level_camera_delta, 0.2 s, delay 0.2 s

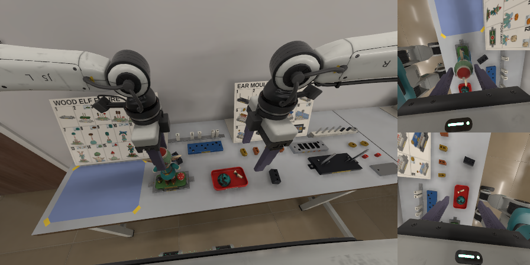R 167 348 228, 5 100 1, 12 0 -99, 90. L -116 360 224, 0 100 0, -12 0 99, 66. Base. Head -5 48. Camera 1316, 0 74 67, 100 0 0

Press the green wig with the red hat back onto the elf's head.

R500500500500500500500 L500489500 B500500500
